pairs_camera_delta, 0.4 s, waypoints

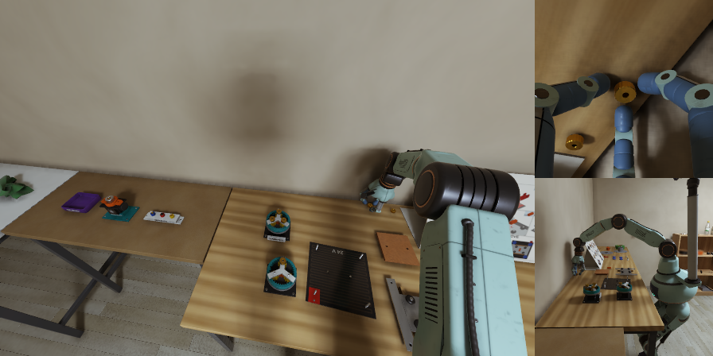R 451 116 837, 2 64 77, 15 -76 63, 29, tips 0 -22 146, 20 11 147, -19 11 146. Base. Camera 669, 0 -74 -68

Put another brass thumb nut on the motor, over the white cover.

position x=+0 y=+0 z=+0 rotation rx=-0.4 ry=+0.0 rz=+0.0 grip=-13 thumb thumb_x=+0 thumb_y=+8 thumb_z=+1 index index_x=-6 index_y=-4 index_z=+0 middle middle_x=+6 middle_y=-3 middle_z=+0 | base forward=+0 left=+0 turn_left=+0.0
